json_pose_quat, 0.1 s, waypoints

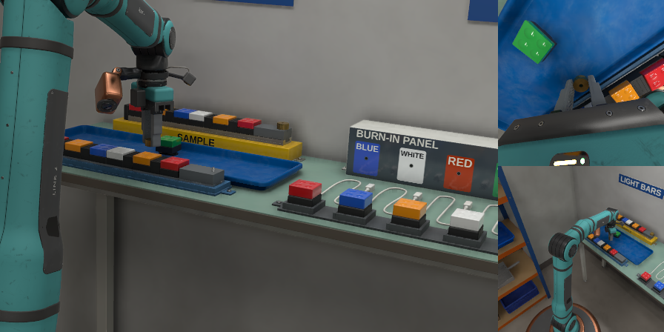R 710 157 59, 0 -1 -100, -51 -86 1, 27. Camera -712 -676 453, 89 37 -26, 40 -92 5
{"arm": {"position": [0.710, 0.157, 0.059], "rotation": [0.004, 0.964, -0.264, 0.001], "gripper": 0.027}}

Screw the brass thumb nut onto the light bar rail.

{"arm": {"position": [0.701, 0.140, 0.078], "rotation": [0.005, 0.963, -0.268, -0.001], "gripper": 0.000}}
